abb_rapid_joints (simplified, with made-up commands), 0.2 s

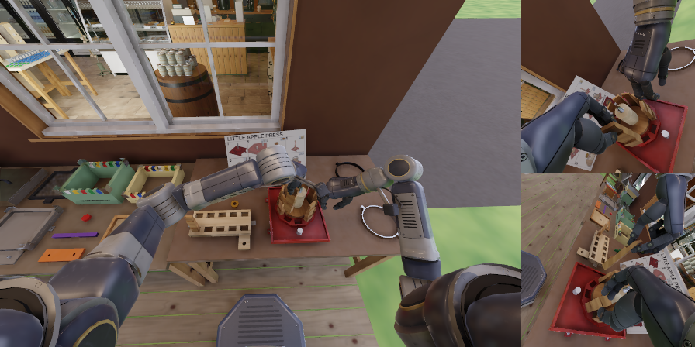R joints 66 38 -54 100 71 -104 -61, 410 -251 271, 2 0 -100, 26 97 0, 21, tips 15 29 124, 23 65 125, 7 65 125, -10 40 66, -22 39 59. L joints 2 62 -68 97 35 -85 43, 443 -119 331, 1 -1 -100, -81 59 -2, 5, tips 15 -34 124, 24 -53 126, 6 -55 125, -10 -43 56, -22 -41 51. Torso joints 722. Base. Camera 111 -4 800, 65 -1 -76, -2 -100 0
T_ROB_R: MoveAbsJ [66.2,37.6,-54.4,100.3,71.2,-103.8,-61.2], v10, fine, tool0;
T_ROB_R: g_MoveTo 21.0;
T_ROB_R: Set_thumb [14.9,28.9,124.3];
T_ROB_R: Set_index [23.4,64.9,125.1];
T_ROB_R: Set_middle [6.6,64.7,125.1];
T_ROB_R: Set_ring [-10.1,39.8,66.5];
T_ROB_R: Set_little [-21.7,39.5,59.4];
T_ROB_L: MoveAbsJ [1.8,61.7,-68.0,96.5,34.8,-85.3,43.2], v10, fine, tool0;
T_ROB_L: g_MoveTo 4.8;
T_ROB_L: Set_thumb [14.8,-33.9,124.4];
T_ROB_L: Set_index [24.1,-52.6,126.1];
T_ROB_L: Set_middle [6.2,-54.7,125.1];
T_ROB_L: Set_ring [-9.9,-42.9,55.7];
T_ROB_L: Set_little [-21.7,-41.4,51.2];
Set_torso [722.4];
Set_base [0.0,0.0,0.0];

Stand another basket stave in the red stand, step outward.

T_ROB_R: g_MoveTo 21.2;
T_ROB_R: Set_thumb [14.6,28.2,124.3];
T_ROB_R: Set_middle [5.8,65.5,125.2];
T_ROB_R: Set_ring [-10.2,39.8,66.5];
T_ROB_R: Set_little [-21.6,39.7,59.2];
T_ROB_L: MoveAbsJ [2.4,56.9,-72.1,92.3,29.8,-77.9,42.5], v300, fine, tool0;
T_ROB_L: g_MoveTo 0.0;
T_ROB_L: Set_thumb [18.5,-53.9,117.4];
T_ROB_L: Set_index [21.3,-42.3,122.0];
T_ROB_L: Set_middle [5.6,-46.4,121.2];
T_ROB_L: Set_ring [-10.0,-43.1,55.3];
T_ROB_L: Set_little [-21.0,-40.5,52.0];
